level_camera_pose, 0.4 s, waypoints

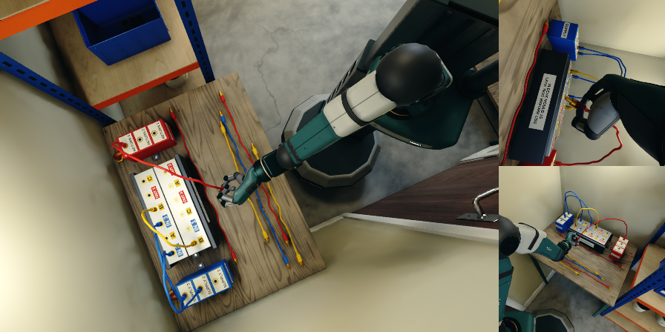R -99 875 41, -85 51 13, -28 -22 -94, 0, tips 18 36 105, 19 57 107, 7 45 63. Base. Camera 1032, -1 99 12, 100 1 0
R475719260415551513472478406000t500500500i500500500m500500500 B500500500

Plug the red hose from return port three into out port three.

R456715260402509518481488403000t503522486i505477482
